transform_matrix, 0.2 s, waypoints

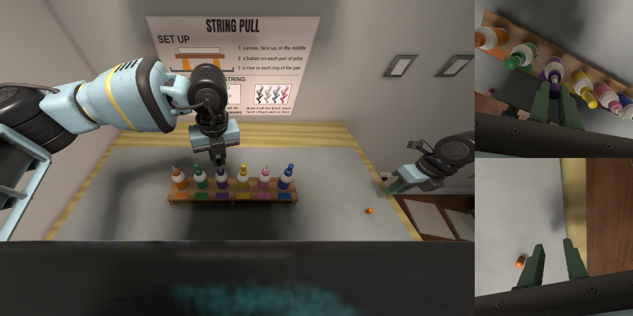R 379 -521 934, 0 1 -100, 10 -100 -1, 28. L 407 54 1057, 1 0 -100, 26 -97 0, 14. Base. Head 0 50. Camera 127 0 1408, 64 0 -77, 0 -100 0
right matrix: 0.995 0.098 0.003 0.379 0.098 -0.995 0.009 -0.521 0.004 -0.009 -1.000 0.934; gripper: 0.028
left matrix: 0.967 0.255 0.007 0.407 0.255 -0.967 0.000 0.054 0.006 0.001 -1.000 1.057; gripper: 0.014
base: 0.000 0.000 0.000
head: 0.001 0.879

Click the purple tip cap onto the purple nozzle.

right matrix: 0.995 0.098 -0.012 0.380 0.099 -0.995 0.003 -0.520 -0.012 -0.004 -1.000 0.934
left matrix: 0.967 0.253 0.008 0.407 0.253 -0.968 0.004 0.054 0.009 -0.002 -1.000 1.042; gripper: 0.000
